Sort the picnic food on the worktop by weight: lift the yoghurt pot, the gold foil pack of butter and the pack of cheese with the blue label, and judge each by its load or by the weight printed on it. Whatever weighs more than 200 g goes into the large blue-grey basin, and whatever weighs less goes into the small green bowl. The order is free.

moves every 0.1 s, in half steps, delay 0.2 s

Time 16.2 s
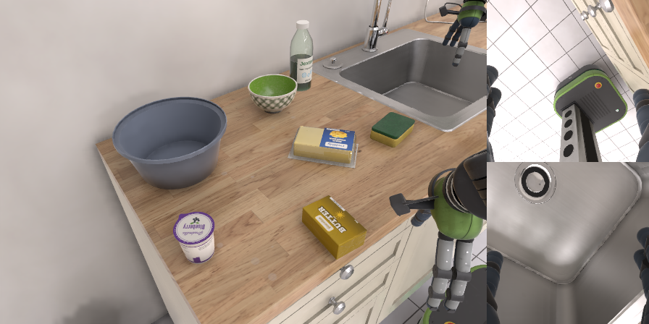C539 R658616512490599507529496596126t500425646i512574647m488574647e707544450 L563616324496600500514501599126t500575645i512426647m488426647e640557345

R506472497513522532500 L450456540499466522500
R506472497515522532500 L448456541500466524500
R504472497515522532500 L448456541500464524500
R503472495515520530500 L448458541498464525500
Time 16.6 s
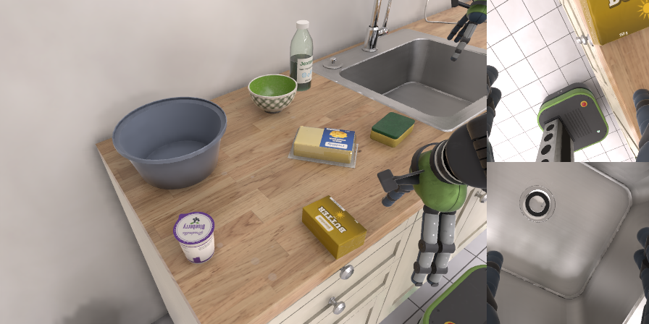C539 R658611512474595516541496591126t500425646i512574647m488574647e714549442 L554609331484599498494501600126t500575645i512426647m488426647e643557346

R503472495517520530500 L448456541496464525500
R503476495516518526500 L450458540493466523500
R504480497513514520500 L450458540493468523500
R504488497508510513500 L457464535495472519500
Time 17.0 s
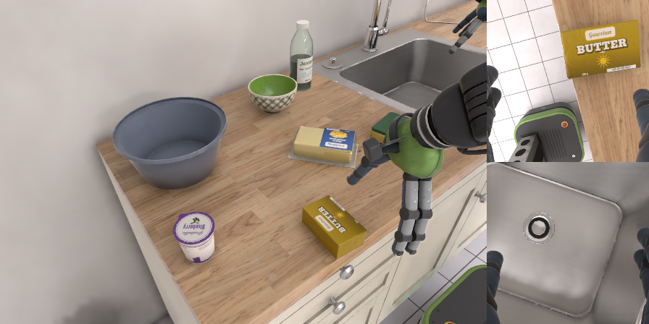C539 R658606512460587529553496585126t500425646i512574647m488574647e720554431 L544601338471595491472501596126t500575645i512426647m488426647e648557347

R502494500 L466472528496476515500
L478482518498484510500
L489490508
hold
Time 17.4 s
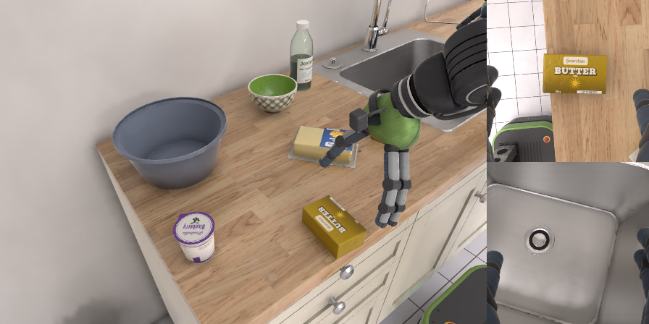C539 R658604512456582536558496581126t500425646i512574647m488574647e723555425 L536595344464591482456500590126t500575645i512426647m488426647e649557345

R502498498
hold
hold
hold
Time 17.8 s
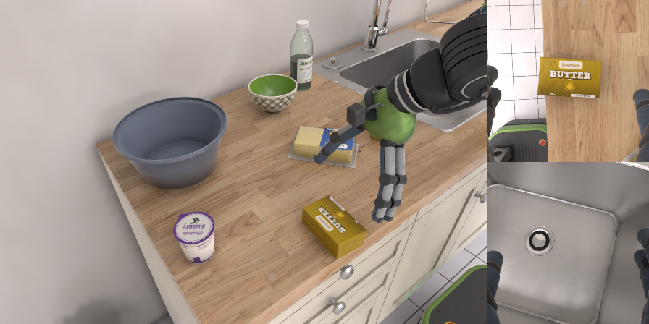C539 R658604512456582536558496581126t500425646i512574647m488574647e723555425 L535594345462591481454500589126t500575645i512426647m488426647e649557345

hold
hold
L504498497
hold
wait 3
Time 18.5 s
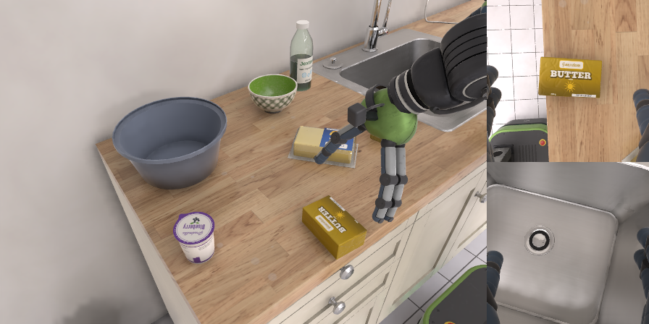C539 R658604512456582536558496581126t500425646i512574647m488574647e723555425 L535594345462591481454500589126t500575645i512426647m488426647e650557345

hold
Re500506500 Le498506500
Re500514500 Le496514499
R502496498e500522500 Le494522499
Re500528500 L500496498e492528499
Re500534502 Le492534499
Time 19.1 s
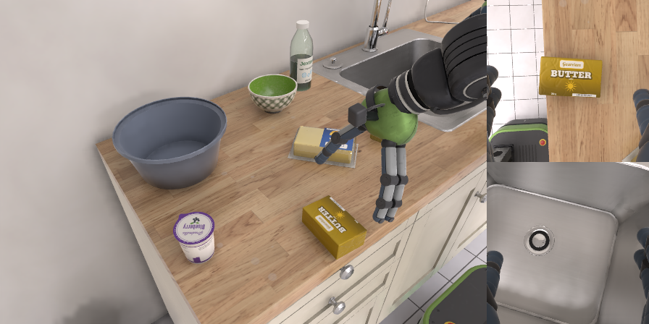C539 R658604512456582536558496581126t500425646i512574647m488574647e723556425 L536594345462591481454500589126t500575645i512426647m488426647e650558345

Re498538502 Le490540500
Re499544504 Le488546498
Re499546506 Le486550498
Re497548507 Le484552499
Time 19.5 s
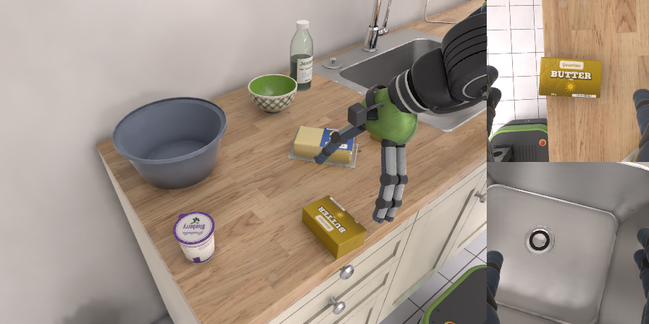C539 R658604512456582536558496581126t500425646i512574647m488574647e723562425 L535594345462591481454500589126t500575645i512426647m488426647e648563345

Re497548509 Le482552499
Re497548509 Le480552499
Re496548511 Le477552497
Re496548511 Le475552498
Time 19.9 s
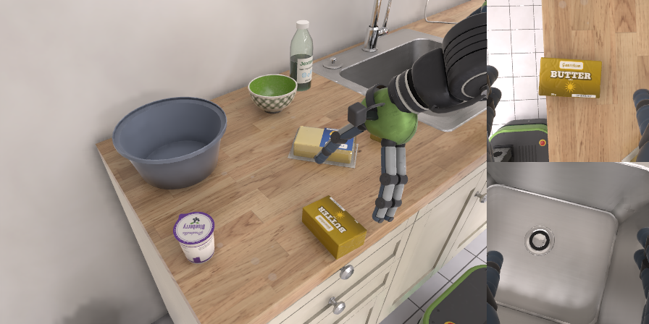C539 R658604512456582536558496581126t500425646i512574647m488574647e723570426 L535594345462591481454500589126t500575645i512426647m488426647e646572345

Re496546511 L502500498e475550498
R502500500e496542511 Le477544497
Re496534511 L502500498e480538499
R502500500e497528509 Le482532499
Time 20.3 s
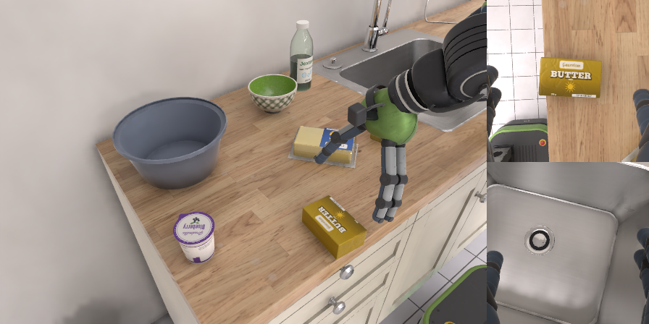C539 R658604512456582536558496581126t500425646i512574647m488574647e722579428 L535594345462591481454500589126t500575645i512426647m488426647e642581345

Re497522507 Le486524498
hold
L502500500
hold
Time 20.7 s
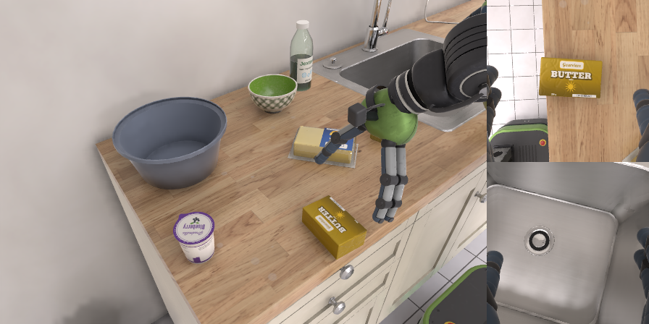C539 R658604512456582536558496581126t500425646i512574647m488574647e722584429 L535594344462591481454500589126t500575645i512426647m488426647e639587344

hold
L496522499502498502500t500495500i500505500m500505500
L490544498505498503500
L483574497507496505500t500495500i500505500m500505500
L481588497509496505500t500496500i500504500m500504500
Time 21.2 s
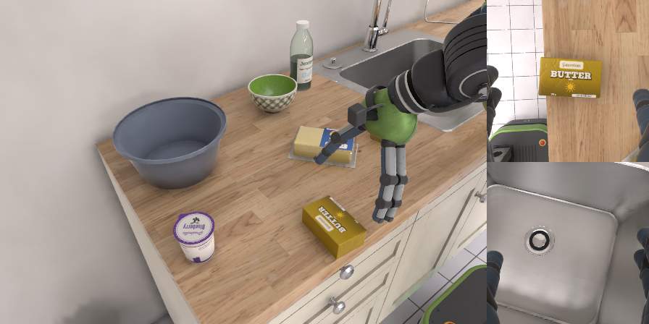C539 R658604512456582536558496581126t500425646i512574647m488574647e722585430 L535595345462591481454499589126t500574646i512427647m488427647e639588344

L485588496t500495500i500505500m500505500
L489576496505498503500
L493558497t500496500i500504500m500504500
L498544498t500496500i500504500m500504500
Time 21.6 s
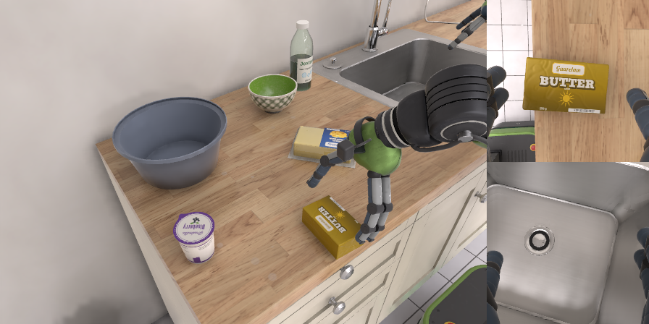C539 R658604512456582536558496581126t500425646i512574647m488574647e722585430 L532609344461591484452495588116t500567646i512434647m488434647e643588345

L500524498t500496500i500504500m500504500
Lt500496500i500504500m500504500
Lt500496500i500504500m500504500
Lt500496500i500504500m500504500
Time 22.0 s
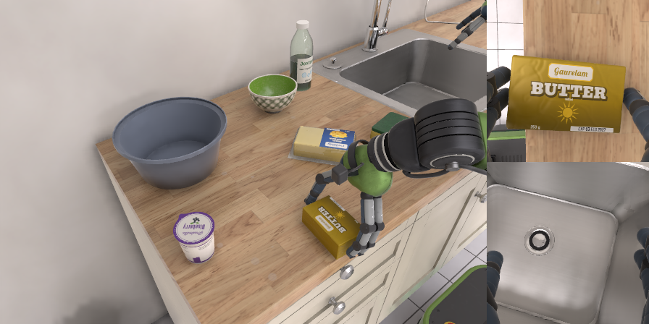C539 R658604512456582536558496581126t500425646i512574647m488574647e722585430 L531618344460590485452493587106t500562646i512439647m488439647e645588345

Lt500496500i500504500m500504500
Lt500501500i500504500m500499500
Lt500497500i500503500m500503500
Lt500487501i500509501m500510501
Lt500477500i500516501m500517501
Lt500476500i500518501m500519501
R502500498 Lt500475499i500520500m500521500
Li500521500
hold
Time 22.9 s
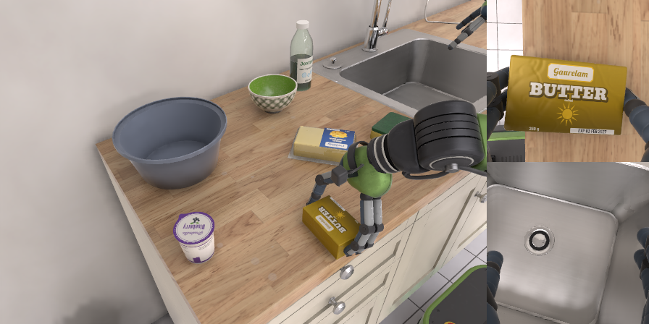C539 R658604512456582536558496581126t500425646i512574647m488574647e722585430 L531618344460590485452493587094t500555645i512444647m488443647e645588345

L502496498
L502478500
L500456500
L489428508
L478414516
L469422523
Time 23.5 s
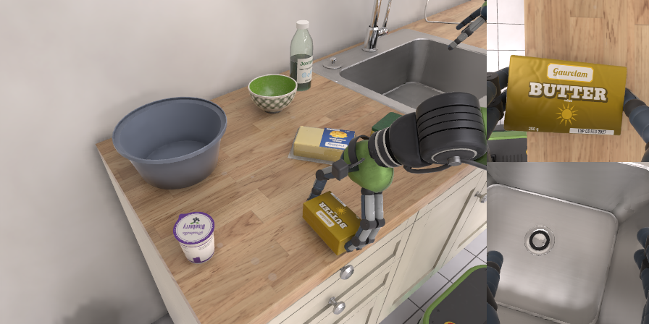C539 R658604512456582536558496581126t500425646i512574647m488574647e722585429 L530614344460590485452493587094t500555645i512444647m488443647e645588345

L467444523
L476470516
L489486508
hold
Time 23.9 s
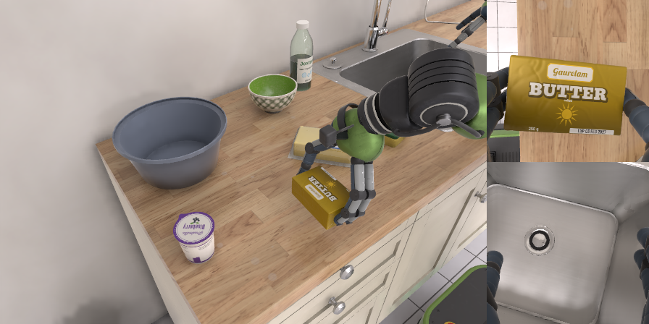C539 R658604512456582536558496581126t500425646i512574647m488574647e722585429 L525602348460590485452493587094t500555645i512444647m488443647e636588344

hold
hold
L485482510
L465468524500502500500
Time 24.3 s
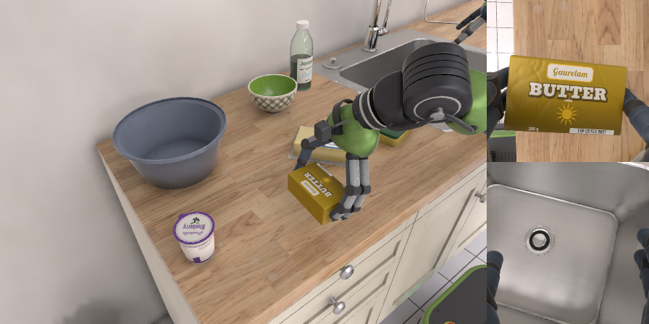C539 R658604512456582536558496581126t500425646i512574647m488574647e722585429 L524601349460590485452493587094t500555645i512444647m488443647e634588344

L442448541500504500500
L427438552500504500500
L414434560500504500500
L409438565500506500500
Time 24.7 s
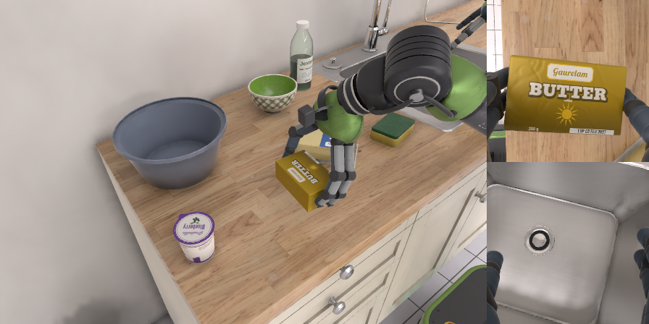C539 R658604512456582536558496581126t500425646i512574647m488574647e722585429 L517596354460590485453493588094t500555645i512444647m488443647e626587344

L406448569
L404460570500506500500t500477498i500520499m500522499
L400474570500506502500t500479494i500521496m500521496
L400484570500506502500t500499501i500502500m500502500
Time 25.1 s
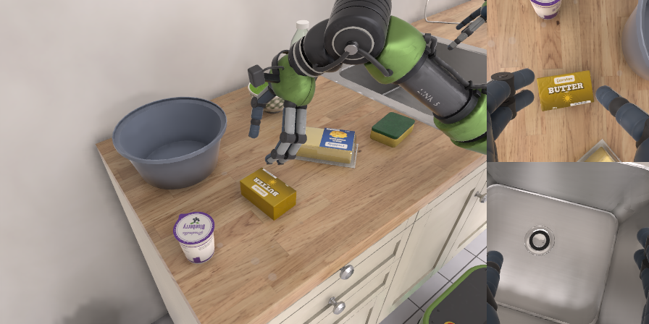C539 R658604512456582536558496581126t500425646i512574647m488574647e722585429 L500586365460591486455494589055t500534645i512462647m488461647e606582348

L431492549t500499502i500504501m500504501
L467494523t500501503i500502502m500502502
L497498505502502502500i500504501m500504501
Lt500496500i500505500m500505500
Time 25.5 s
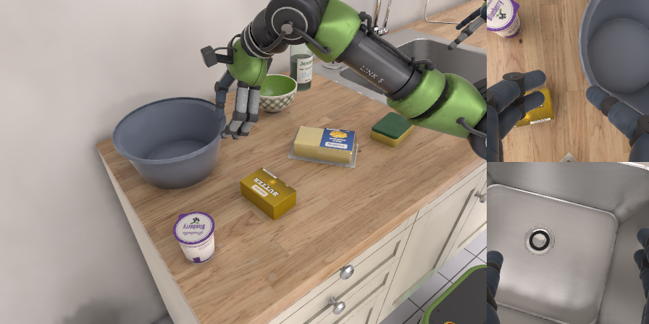C539 R658604512456582536558496581126t500425646i512574647m488574647e722585429 L485583376460590487458494591039t500527645i512471646m488470646e591574353

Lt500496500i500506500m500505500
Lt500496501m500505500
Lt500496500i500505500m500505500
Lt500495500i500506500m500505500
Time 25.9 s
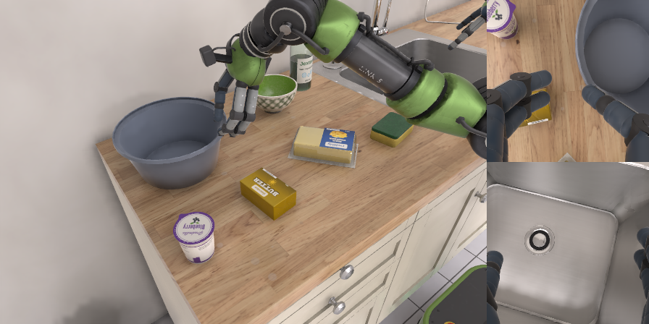C539 R658604512456582536558496581126t500425646i512574647m488574647e722585429 L485583377459590488459493591028t500522645i512477647m488476647e590574353

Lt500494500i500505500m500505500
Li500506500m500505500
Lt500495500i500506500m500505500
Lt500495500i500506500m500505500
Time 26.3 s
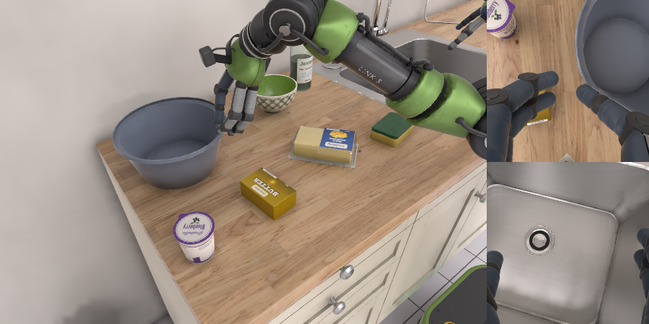C539 R658604512456582536558496581126t500425646i512574647m488574647e722585429 L484583377459590488459493591016t500516646i512483647m488482647e590574353

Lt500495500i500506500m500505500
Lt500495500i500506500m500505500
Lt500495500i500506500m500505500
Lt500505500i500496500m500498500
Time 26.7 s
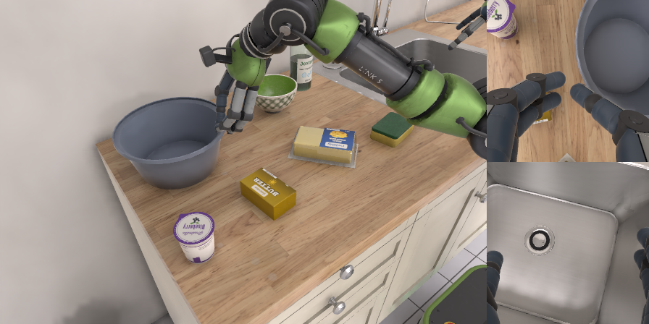C539 R658604512456582536558496581126t500425646i512574647m488574647e722585429 L485583377459590488459493591005t500510646i512490647m488487647e590574353

L512500496500496500500t500515500i500485500m500488500
L519504493498492500500t500524500i500477500m500480500
L525508492498490498500t500527500i500474500m500474500
L525508492498490498500t500528500i500472500m500472500
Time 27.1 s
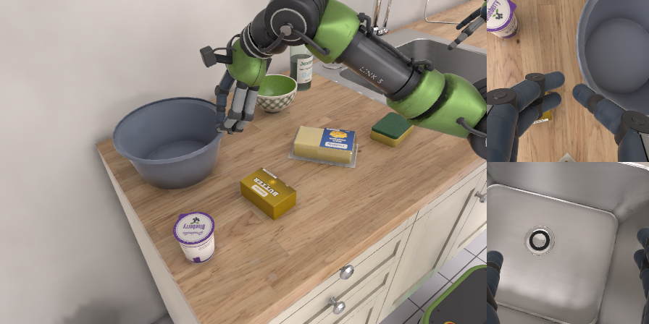C539 R658604512456582536558496581126t500425646i512574647m488574647e722585429 L485584376459590488458493590016t500517646i512485647m488484647e591574353

L523508492498490498500t500528499i500471499m500471499
L523510492498490500500t500528499i500471499m500472499
L523508492498490500500t500527499i500471499m500472499
L523508492500490500500t500520499i500483500m500484500
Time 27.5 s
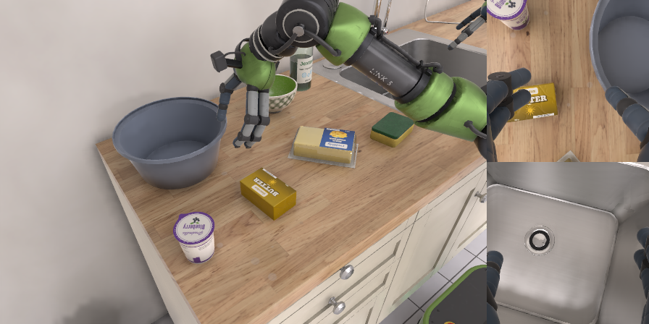C539 R658604512456582536558496581126t500425646i512574647m488574647e722585429 L489586375461591484452495588082t500551646i512452647m488451647e594576353

L523508492498490498500t500511500i500488500m500488500
L523508492498490498500t500504500i500495500m500495500
L521506493498492498500
L519506493500492500500
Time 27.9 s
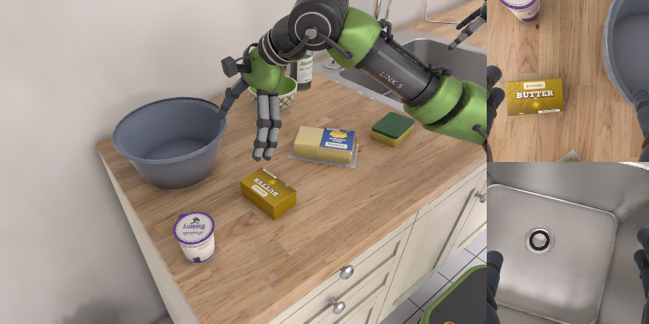C539 R658604512456582536558496581126t500425646i512574647m488574647e722585429 L493587374462591481447496585126t500575645i512427647m488428647e598578353

L519506493500492500500
L519506493498492500500
L517506493498492498500
L517506493498492498500
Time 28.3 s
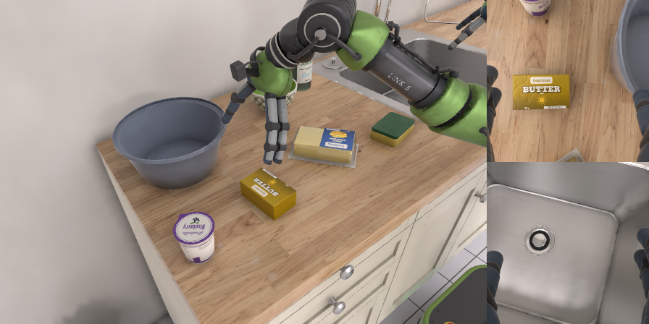C539 R658604512456582536558496581126t500425646i512574647m488574647e722585429 L496589372464591478442496582126t500575645i512426647m488426647e601579353

L515506494
L515504494500494500500
L515504494500494500500
L516504496500494498500
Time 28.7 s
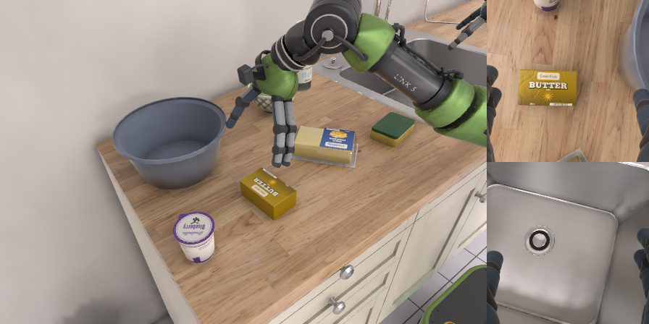C539 R658604512456582536558496581126t500425646i512574647m488574647e722585429 L499590371465591476439498579126t500575645i512426647m488426647e603580353

L514504496498494498500
L514504496
L514504496498494500500
L514504496
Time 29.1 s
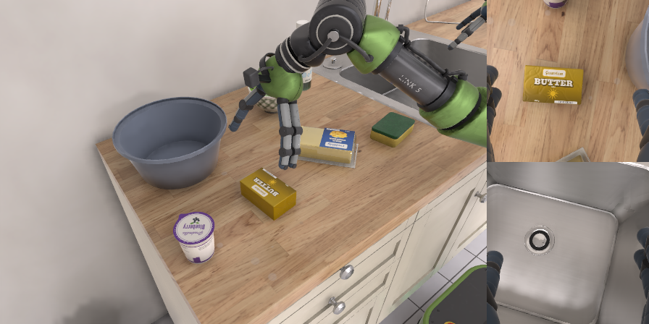C539 R658604512456582536558496581126t500425646i512574647m488574647e722585429 L501591371467591474436499577126t500575645i512426647m488426647e605581353

L512502496500494500500
L509502495
L509502495500496500500
L510502496
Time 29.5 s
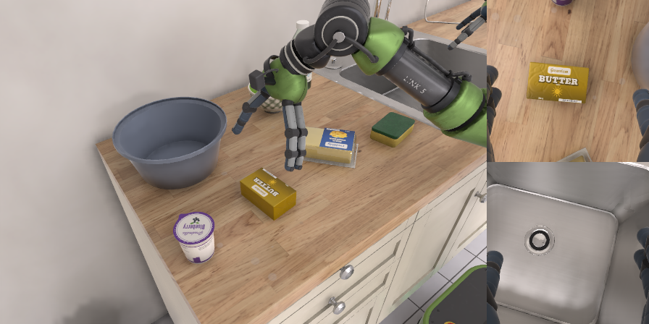C539 R658604512456582536558496581126t500425646i512574647m488574647e722585429 L503592370468591473434499575126t500575645i512426647m488426647e606582353

L510502496500496500500
hold
L508500497
L506500497500498498500
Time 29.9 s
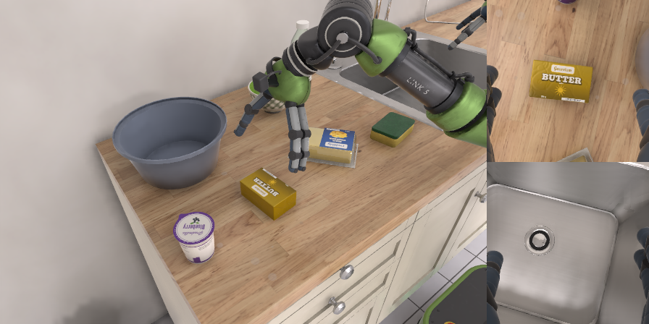C539 R658604512456582536558496581126t500425646i512574647m488574647e722585429 L504593369468591472432499574126t500575645i512426647m488426647e608582353

L506500497
L506500497500498500500
hold
hold
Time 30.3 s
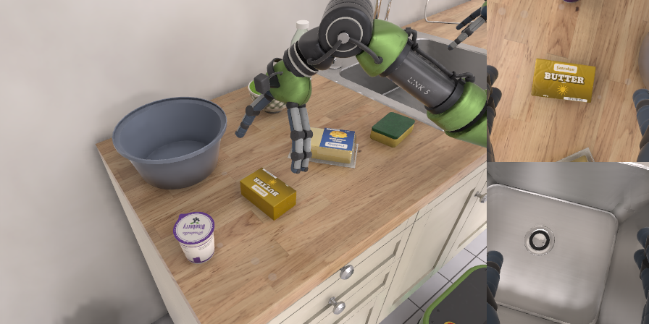C539 R658604512456582536558496581126t500425646i512574647m488574647e722585429 L505593369469591471431500573126t500575645i512426647m488426647e608582353

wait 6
L504496499
hold
hold
hold
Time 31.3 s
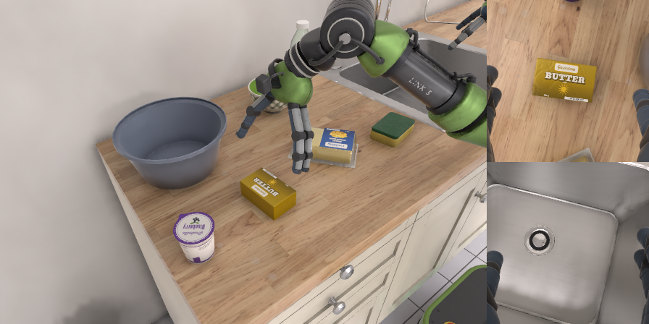C539 R658604512456582536558496581126t500425646i512574647m488574647e722585429 L505593369469591471431500573126t500575645i512426647m488426647e608583352

L499522496t500495500i500504500m500504500
L497546492500504500500i500505500m500505500
L496578488498506498500t500495500
L496592486498508498500t500495500i500503500m500504500
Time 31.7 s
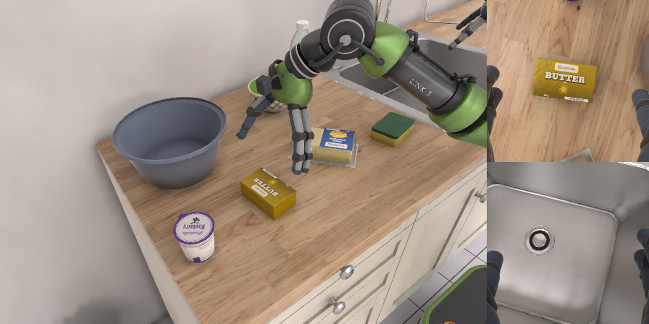C539 R658604512456582536558496581126t500425646i512574647m488574647e722585429 L505595369469591471431500573126t500572646i512428647m488428647e609583352

L496592488500506500500t500495500i500504500m500504500
L496578490t500495500m500504500
L499562494t500496500i500503500m500504500
L499544496t500496500i500503500m500504500
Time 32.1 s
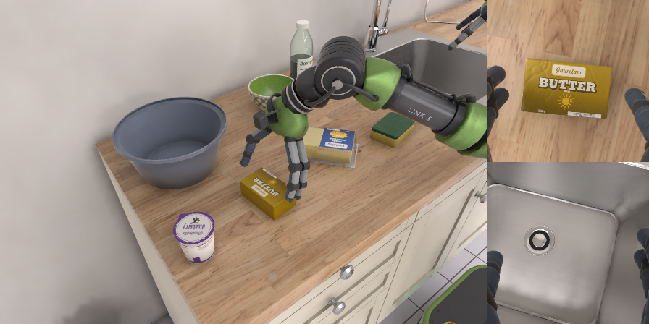C539 R658604512456582536558496581126t500425646i512574647m488574647e722585429 L504611367469591472434501575115t500566646i512434647m488434647e613584351

L500526498t500496500i500503500m500504500
L502510498t500496500i500503500m500504500
Lt500496500i500503500m500504500
Lt500496500i500503500m500504500
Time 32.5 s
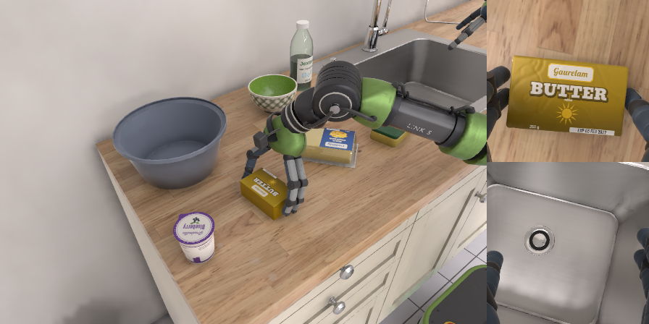C539 R658604512456582536558496581126t500425646i512574647m488574647e722585429 L503618367468591472434500575105t500561646i512437647m488439647e615585350

Lt500499500m500504500
Lt500501500i500503500m500504500
Lm500499500
Li500503499
Li500503500
Li500503500
Lt500496500m500502500
Lt500485501i500511501m500511501
Lt500475500i500519501m500519501
L502494500t500473499i500522500m500521500
L502476500t500472499i500524500m500522500
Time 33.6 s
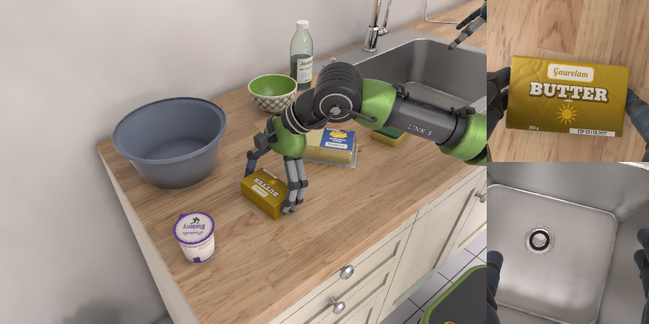C539 R658604512456582536558496581126t500425646i512574647m488574647e722585429 L503618366468591472434500575096t500556646i512444647m488444647e615585350

L500454500m500523500
L489426508
L478412516
L467422521
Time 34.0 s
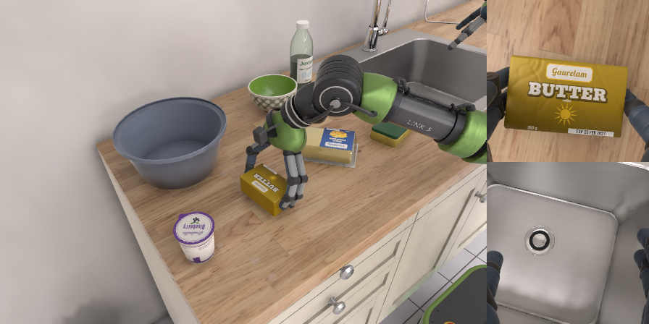C539 R658604512456582536558496581126t500425646i512574647m488574647e722585429 L503614367468591472434500576094t500555646i512444647m488444647e614585350

L465446522
L476470516
hold
hold
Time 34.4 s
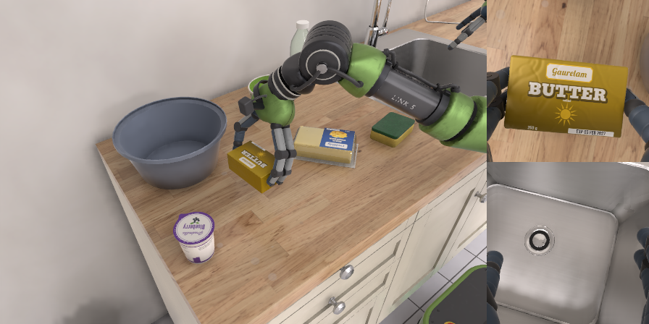C539 R658604512456582536558496581126t500425646i512574647m488574647e722585429 L497602370468591472434500575094t500555646i512444647m488444647e606582352

hold
hold
hold
L493474507500506500500
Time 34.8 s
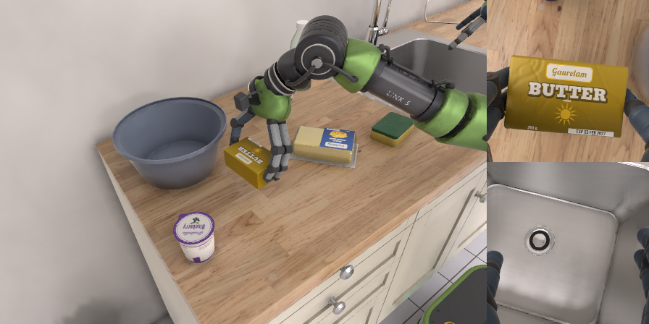C539 R658604512456582536558496581126t500425646i512574647m488574647e722585429 L496601371468591472434500576094t500555646i512444647m488444647e604581353

L480450515500510500500
L460422528500516502500
L445412539500522500500
L427416550500526500500
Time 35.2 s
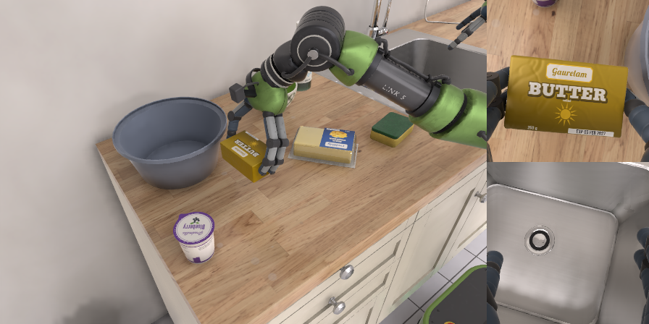C539 R658604512456582536558496581126t500425646i512574647m488574647e722585429 L494597372467591473437500578094t500555646i512444647m488444647e602580354

L414428558502530500500
L403454566502534500500
L399476568502534502500
L401504566500534502500
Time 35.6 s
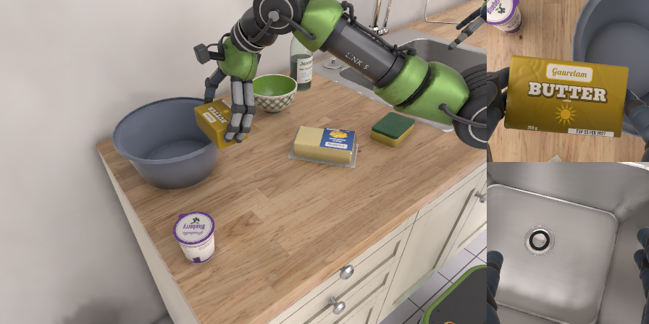C539 R658604512456582536558496581126t500425646i512574647m488574647e722585429 L480583382464591479451500587094t500555646i512444647m488444647e587571358

L407526563500532502500
L425548550500526502500
L445562539500520502500
L469576523500512502500
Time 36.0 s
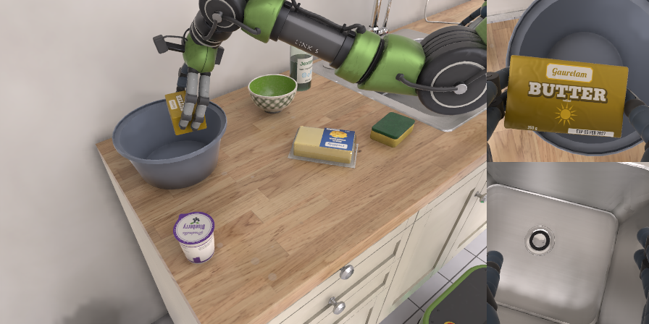C539 R658604512456582536558496581126t500425646i512574647m488574647e722585429 L462585394460591486469501595094t500555646i512444647m488444647e572558362

L486582512
L496588503
L502588500
L506582497
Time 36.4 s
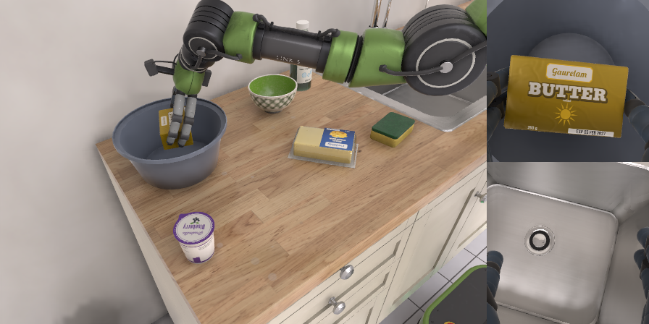C539 R658604512456582536558496581126t500425646i512574647m488574647e722585429 L456599398459591489476501597094t500555646i512444647m488444647e566551364

L506570499
L506552499
L504536499
L504518499
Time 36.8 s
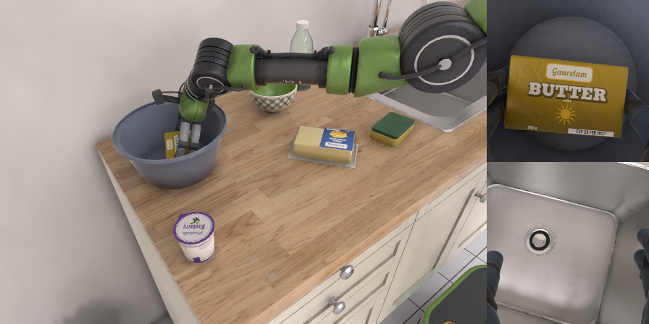C539 R658604512456582536558496581126t500425646i512574647m488574647e722585429 L456614398459591489476501597094t500555646i512444647m488444647e566550364

hold
hold
hold
L504500499t500486501i500512501m500511501
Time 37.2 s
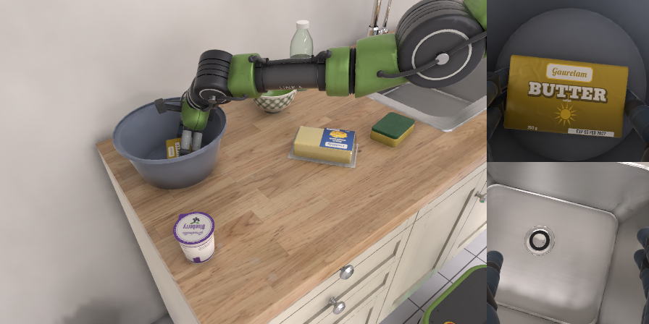C539 R658604512456582536558496581126t500425646i512574647m488574647e722585429 L455617398459590489476501597094t500555646i512444647m488444647e565548365

Lt500500501i500500501m500500501
Lt500502500i500499500m500499500
Lt500503500i500498500m500498500
Lt500503500i500497500m500497500
L504496499t500509500i500492500m500492500
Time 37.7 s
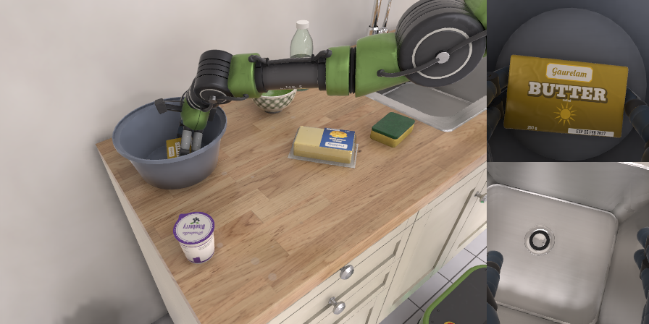C539 R658604512456582536558496581126t500425646i512574647m488574647e722585429 L455618398459590489476501597098t500557646i512442647m488442647e564548365

Li500494500m500494500
Lt500505500
L504496499500502500500
hold
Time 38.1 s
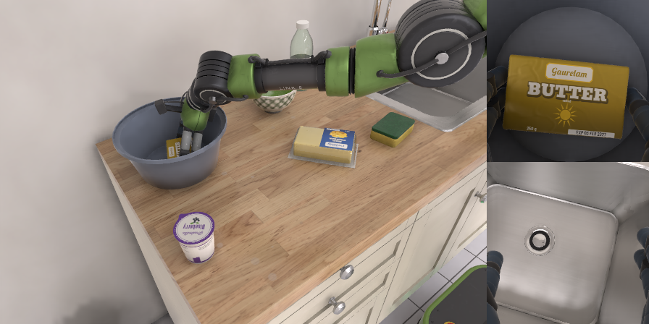C539 R658604512456582536558496581126t500425646i512574647m488574647e722585429 L455618398459591489476501597112t500565646i512436647m488436647e564548365

hold
hold
hold
hold
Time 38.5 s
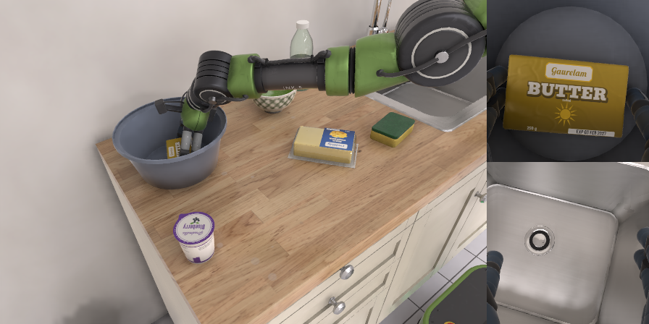C539 R658604512456582536558496581126t500425646i512574647m488574647e722585429 L455618398459591490477501597113t500566646i512435647m488435647e564547365

hold
hold
L506494499
hold
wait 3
